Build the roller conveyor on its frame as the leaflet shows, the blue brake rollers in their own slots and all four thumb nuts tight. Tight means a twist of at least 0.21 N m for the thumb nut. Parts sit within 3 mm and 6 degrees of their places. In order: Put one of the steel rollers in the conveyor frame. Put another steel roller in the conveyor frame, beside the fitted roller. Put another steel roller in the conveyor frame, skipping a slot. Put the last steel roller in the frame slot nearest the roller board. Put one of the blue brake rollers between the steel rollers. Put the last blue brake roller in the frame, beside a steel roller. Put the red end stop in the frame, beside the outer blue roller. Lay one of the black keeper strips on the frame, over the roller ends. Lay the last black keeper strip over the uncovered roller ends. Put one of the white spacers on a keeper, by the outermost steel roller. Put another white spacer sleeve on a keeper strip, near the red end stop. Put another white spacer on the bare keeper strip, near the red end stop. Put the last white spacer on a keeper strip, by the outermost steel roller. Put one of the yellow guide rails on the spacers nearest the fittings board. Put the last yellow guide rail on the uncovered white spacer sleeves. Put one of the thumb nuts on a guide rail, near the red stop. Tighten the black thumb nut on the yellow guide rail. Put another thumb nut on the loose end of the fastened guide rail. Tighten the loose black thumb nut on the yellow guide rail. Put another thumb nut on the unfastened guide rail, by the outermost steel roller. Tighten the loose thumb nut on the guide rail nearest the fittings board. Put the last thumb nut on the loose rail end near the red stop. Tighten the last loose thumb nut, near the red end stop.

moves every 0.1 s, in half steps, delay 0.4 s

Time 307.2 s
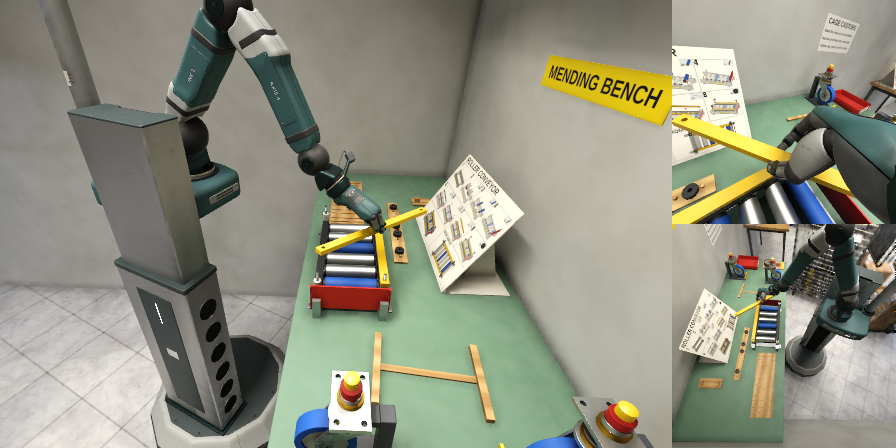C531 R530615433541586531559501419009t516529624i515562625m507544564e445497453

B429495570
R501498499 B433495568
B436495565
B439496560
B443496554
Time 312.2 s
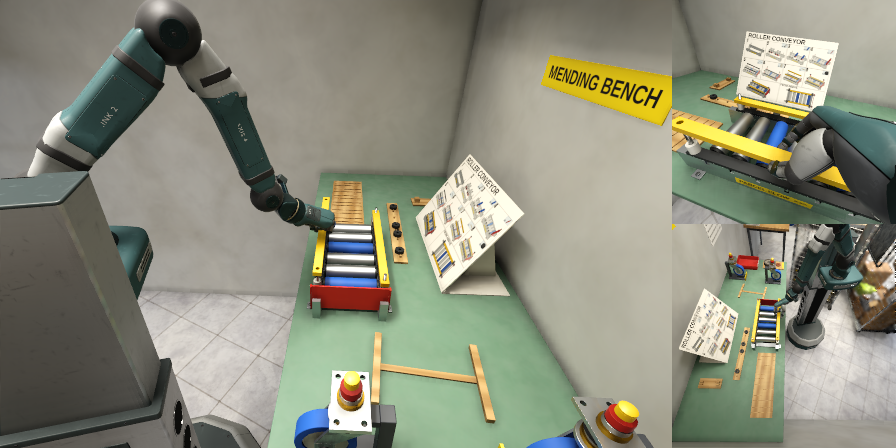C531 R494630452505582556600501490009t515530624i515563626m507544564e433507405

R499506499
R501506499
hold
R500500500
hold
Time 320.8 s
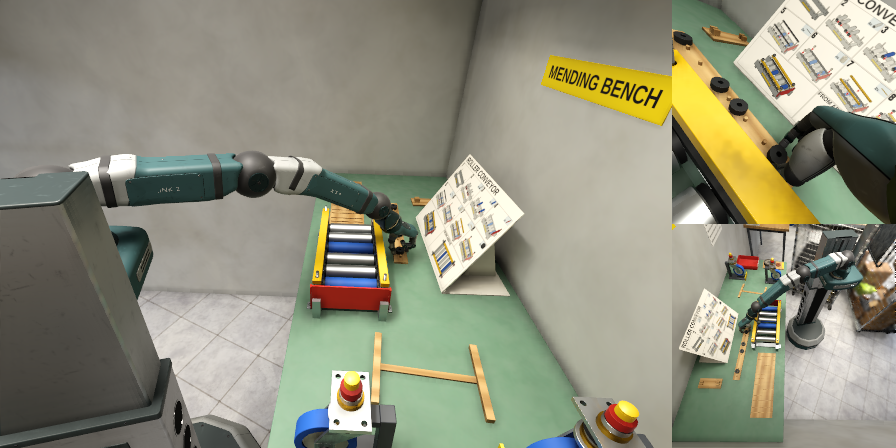C531 R556659470498599516596498527017t515525624i515571625m506544574e458572413

R500498500t500504499i500498499
R500486500t501509498i501495498m500500498
R499468499t501511498i501493498m500500497
R497442497499500501500m500500497
R496422493498500504500t500508498m500500497
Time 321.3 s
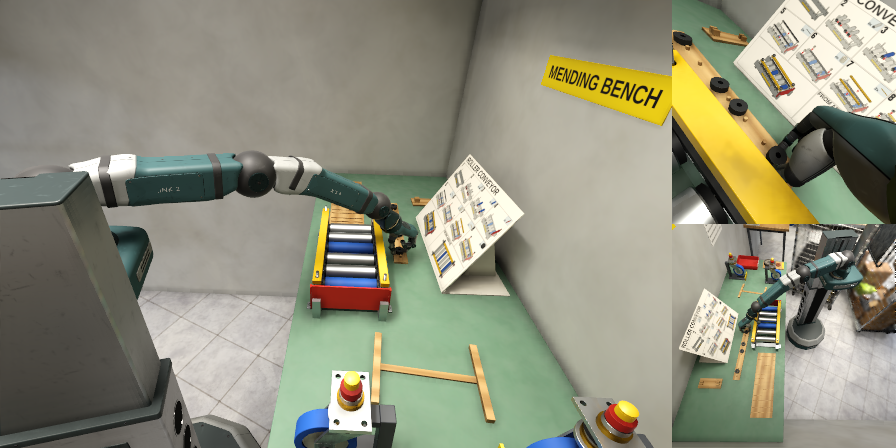C531 R556659470498599516596498527015t515524625i515565626m506544574e458572413

R491408476498504504500m500500497
R480404456498506504500m500500497
R463412435500506503500t501507499m500500497
R450428424499506501500m500500497
R436448418499508501500
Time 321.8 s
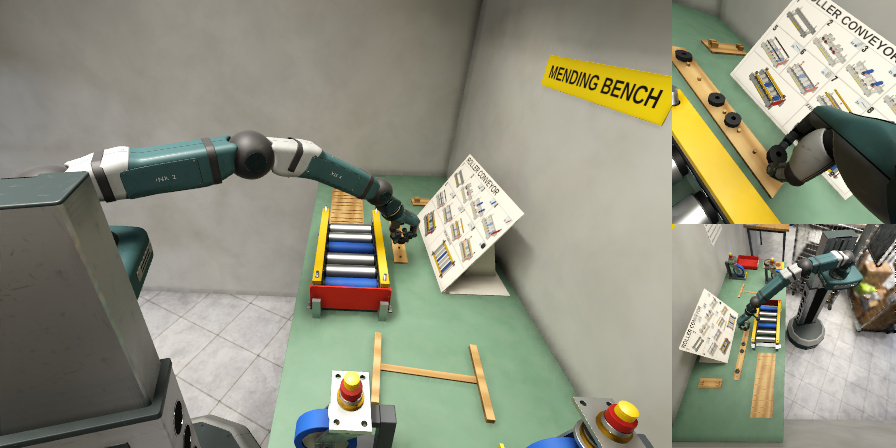C531 R555646469497599516596499526013t515527624i515565625m506544571e458562412

R426464419500506500500m500500497
R414478422500506500500
R408488424500506500500
R406494427500506500500t500507498m500501498
R407496428499506501500
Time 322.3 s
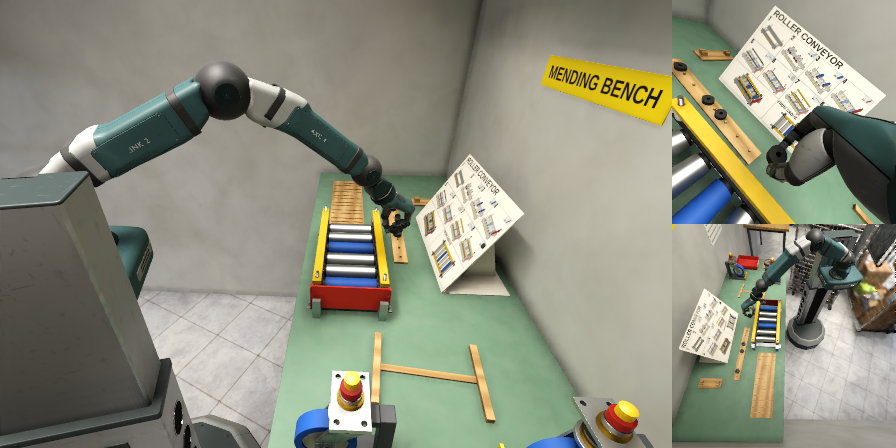C531 R545628453497599516598500521013t515527624i515565625m506544566e452530404

R407498428499506501500
R404498428500506500500
R404498428500508500500
R407498428499508501500
R417506436499508501500
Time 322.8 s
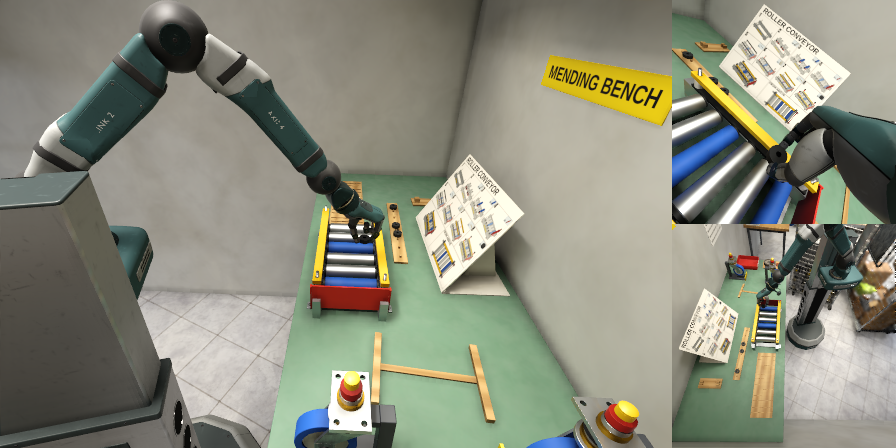C531 R523624433499599516599498515013t515527624i515565625m506545563e439509395

R429514446499506501500
R451522463499504501500
R475526480
R492518491500502500500
R497508497
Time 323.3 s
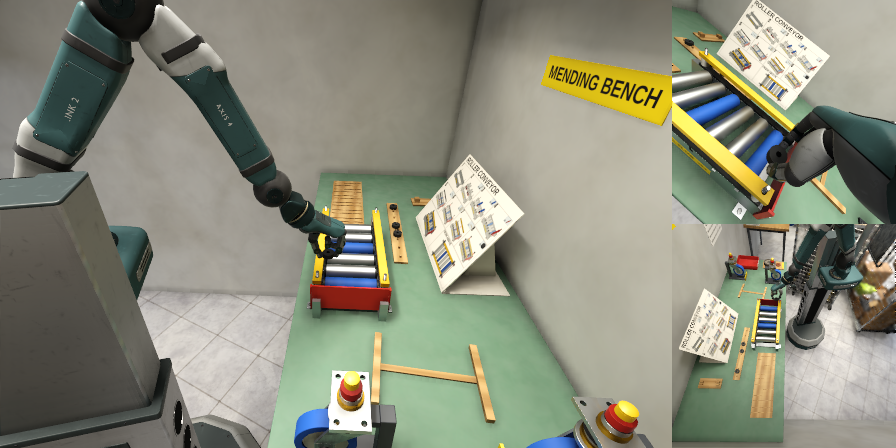C531 R497624414501599517600498508014t515527624i515565625m506545563e427498387

hold
hold
hold
hold
hold
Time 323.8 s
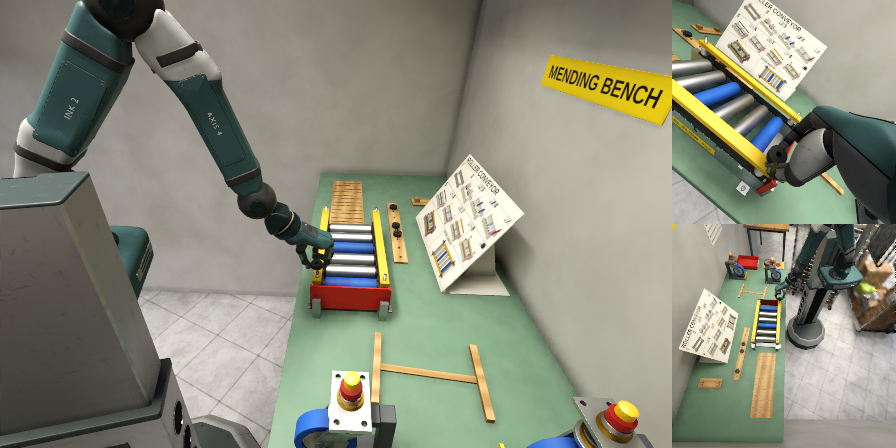C531 R492629410501599516600498506014t515527624i515565625m506545563e428498386

R503508500497498503500
R504516502
R504518502498500504500
R501514501
R500508500500500500500
hold
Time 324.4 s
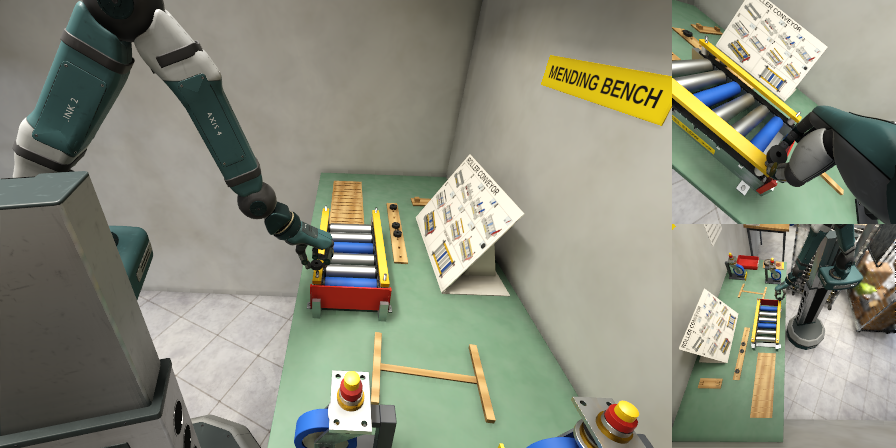C531 R492629410500599516600498507014t515527624i515565625m506545563e428498386

hold
hold
R500504500
R500508500
R500510500
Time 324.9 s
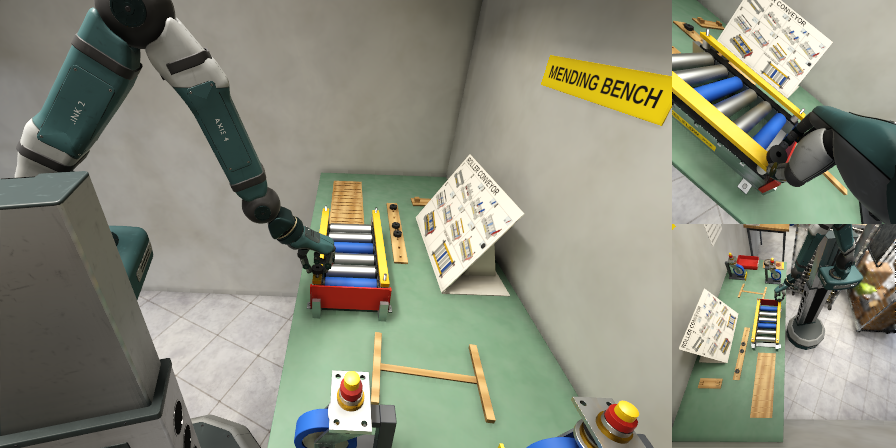C531 R493632410499599515600500507014t515527624i515565625m506545563e431500387

R500506500
R500502500
hold
hold
R500502500497494497500t500503499i500496499
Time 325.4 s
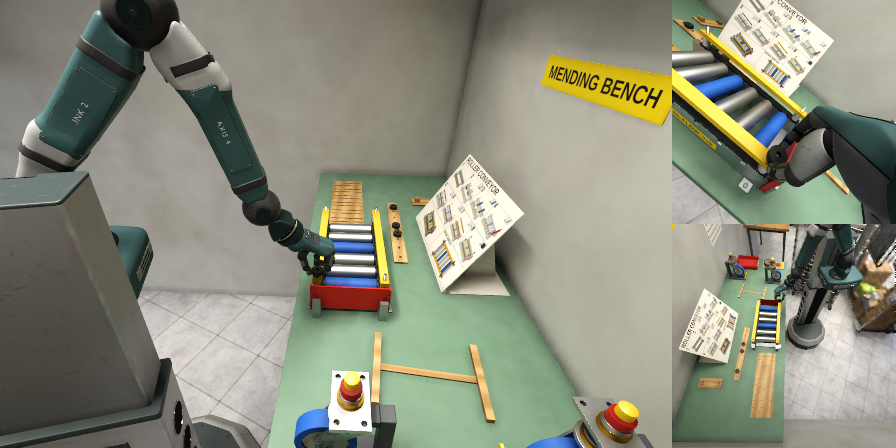C531 R493634410499599515600500507014t515527624i515565625m506545563e432501387

R500504503492488494500t501500500i500499500
R500504503490484496500t500498500i500502500
R498502504489484497500t500496500i500505500
R495502513490482498500t499493500i500509500m500500502
R494500522490480498500t499495500i500507500m500499507
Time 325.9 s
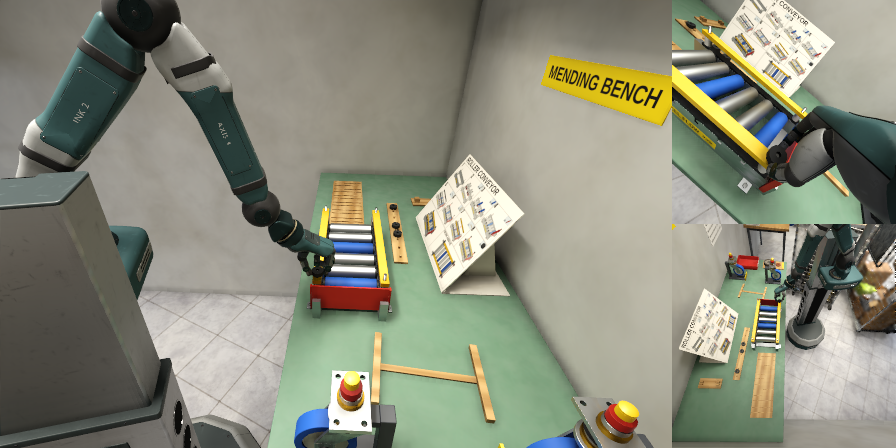C531 R493634410500599514600499510014t515526624i515565625m506545563e432501387

R492500527489480497500m500498507
R488500525490480496500m500499507
R474502511494488497500m500500505
R465500492
R484500474500504500500
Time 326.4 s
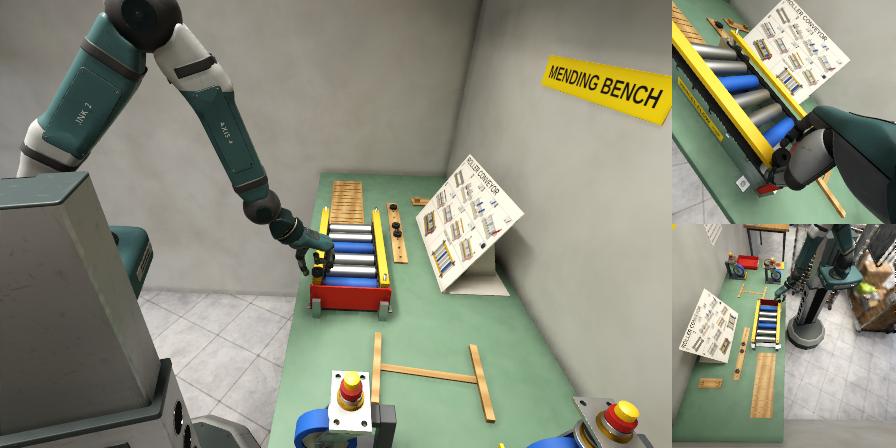C531 R492635413501600504597498526025t515520624i515574625m506544567e432501389

R509500463500510500500m500500501
R515502452500514503500
R511500445500514503500t501501500i499494499
R536500468i499493499
R565500502i500495500
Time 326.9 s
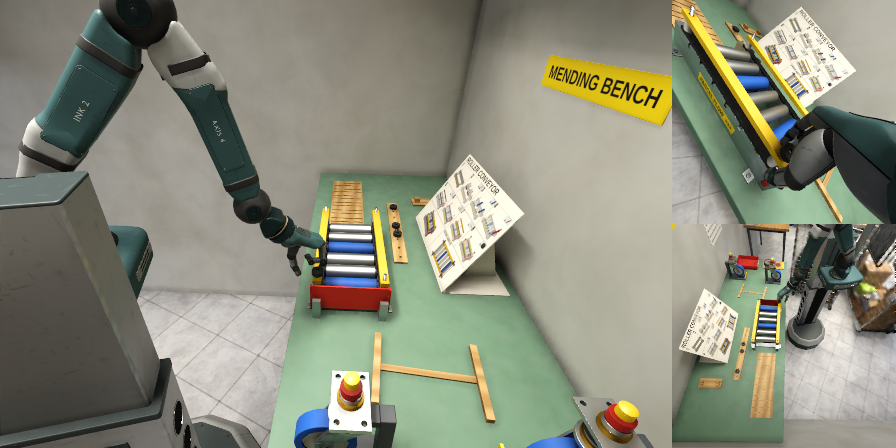C531 R488635412503600501595497531027t515519624i516578626m506544573e431500390

R547500529500496500500i500499500
R505500543500490500500i500501500
R485498551500488497500t501500500i500501500
R485498553500488497500
R464500526t507506500
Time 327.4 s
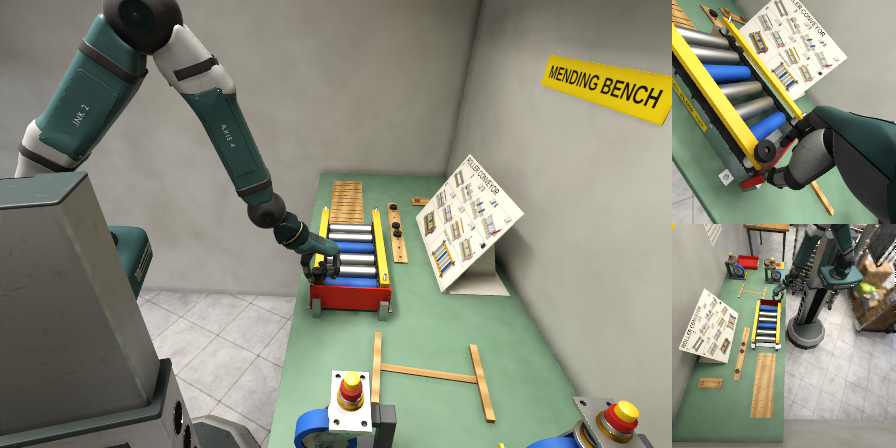C531 R496635406502600500597498525024t515520624i515573625m506544574e434502386

R439500491t506508500
R457498466500506500500t502503500
R497498459500510500500t499500500
R512502452500514500500
R511502448500514500500i499495500
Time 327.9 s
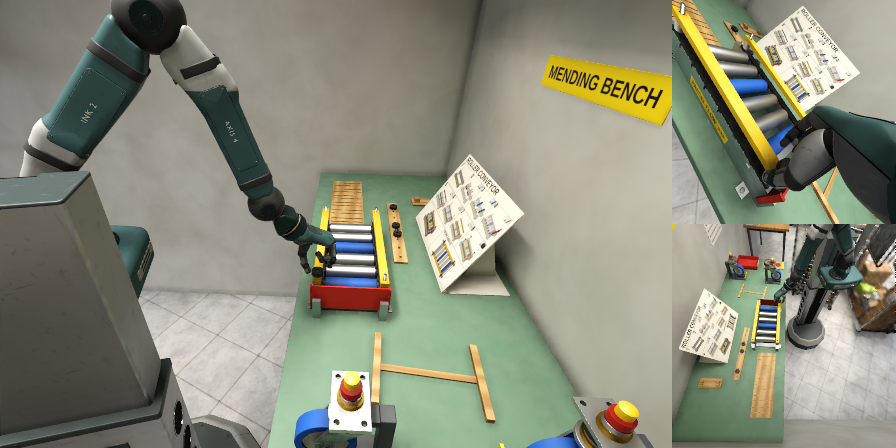C531 R492635416503600500594497533025t515519624i515574625m506544574e433502391

R535500470i499493500
R565500502499502501500
R547502529499496501500i500499500
R506500541500490500500
R485496551501488499500i501501500
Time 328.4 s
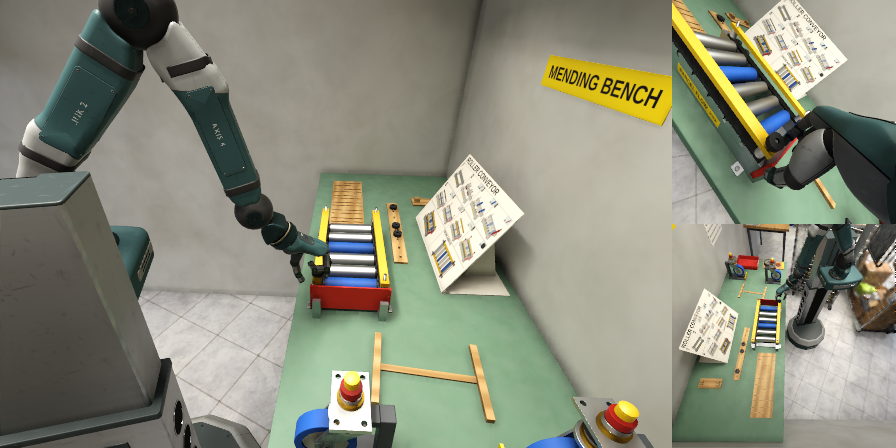C531 R490635405503600501597497525025t515520624i515575626m506544574e431500387

R483498552501488499500i500501500
R463500527500492500500t508507500
R439500491500498500500t507509500
R457498466500506500500t502504500
R495498457500510500500t499500500
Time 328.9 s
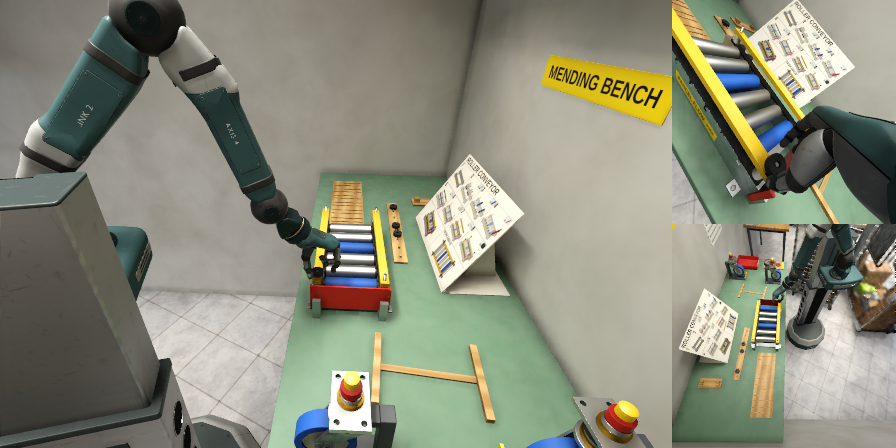C531 R496635414503600501595497531031t510513624i515573626m507544574e434503389

R512502452500512500500
R511502448500514500500i499494499
R536500468i499493499
R565500502i500495499
R547502529499496501500i500499500
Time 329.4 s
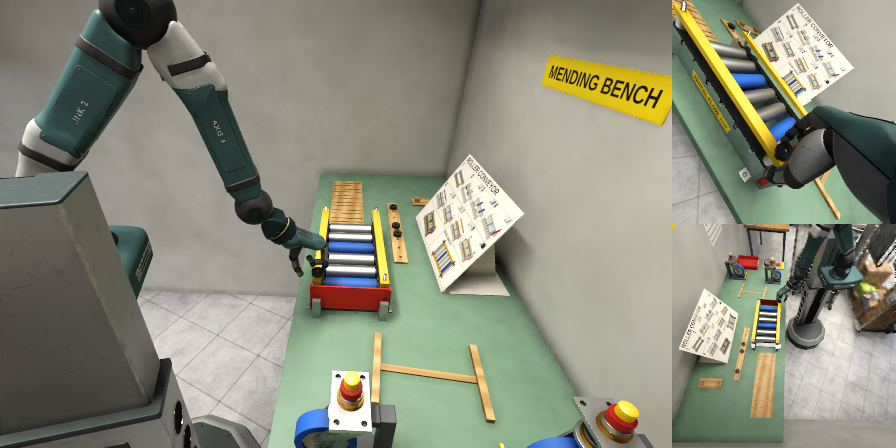C531 R489635410503600501596497529026t516520624i516579626m507544574e431500389

R505500543499490501500i500501500
R485496551500488500500
R485498553501488499500t506502500
R465500527t508506500
R439500491t506509499
